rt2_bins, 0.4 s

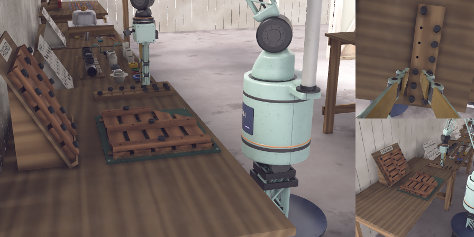R 521 -243 83, 1 1 -100, -1 -100 -1, 35. Base. Camera 857 1799 613, -22 -92 -33, -97 23 -1

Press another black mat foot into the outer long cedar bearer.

0 128 127 124 128 128 128 205 128 128 128
